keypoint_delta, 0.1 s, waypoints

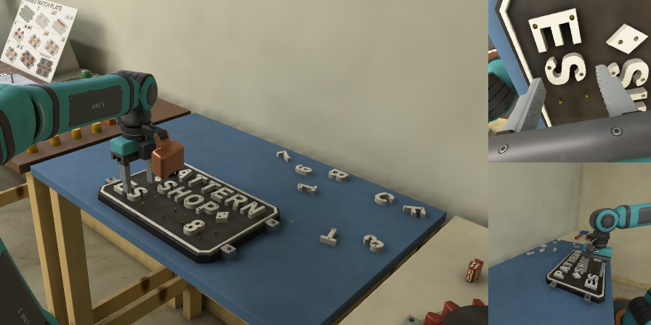R -222 594 1072, 0 100 0, 67 0 74, 58. Camera 652, 2 44 90, 100 -4 0

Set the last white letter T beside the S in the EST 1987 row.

R524487492500501499500501499
